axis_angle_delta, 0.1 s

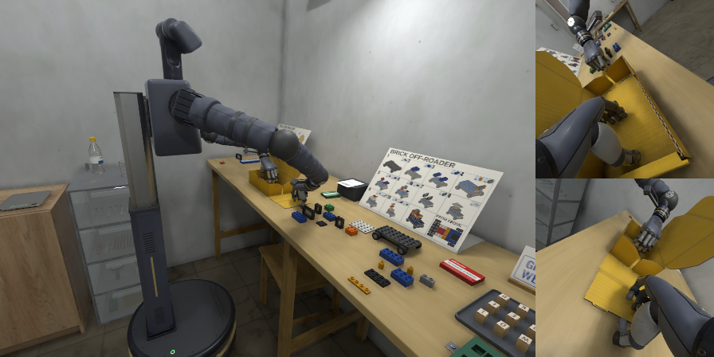R 515 -215 1, 1 13 -99, 7 99 13, 22, tips 16 21 106, 17 73 107, 6 44 74, -10 40 66, -21 39 59. L 504 82 18, 1 -1 -100, -7 100 -1, 63, tips 16 -7 125, 21 -85 126, 4 -86 126, -13 -86 122, -28 -88 109. Base. Camera -94 -1082 477, 44 84 -32, 89 -45 3

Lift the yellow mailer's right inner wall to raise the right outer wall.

right position: 0.3 0.6 -0.8; rotation: -0.23 0.74 -0.64 0.2; gripper: 2.1; thumb: 0.0 0.0 0.0; index: -0.1 0.0 0.0; middle: 0.0 0.0 0.0; ring: 0.0 0.0 0.0; little: 0.0 0.0 0.0
left position: -0.1 0.2 -2.3; rotation: 0.36 0.74 -0.57 0.8; gripper: 4.8; thumb: -0.2 -0.6 0.0; index: 0.0 -0.2 0.0; middle: -0.1 0.0 0.0; ring: 0.0 0.0 0.0; little: 0.0 0.0 0.0
base: 0.0 0.0 0.0
